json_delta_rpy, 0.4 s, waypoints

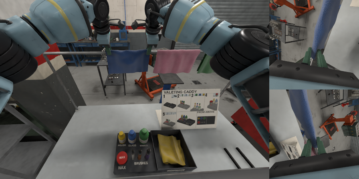R 648 -114 1308, 50 -1 -87, 87 0 50, 19. L 649 112 1310, 50 0 -87, -87 0 -50, 19. Base. Camera 100 -5 1454, 79 -4 -62, -5 -100 0

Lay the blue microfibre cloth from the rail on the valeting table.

{"right": {"position": {"x": -2.2, "y": 0.1, "z": 4.2}, "grip": 0.15}, "left": {"position": {"x": -2.8, "y": 0.1, "z": 4.4}, "rotation": {"roll": 0.0, "pitch": -0.1, "yaw": 0.5}, "grip": 0.13}, "base": {"forward": -0.1, "left": -0.2, "turn_left": 0.0}}
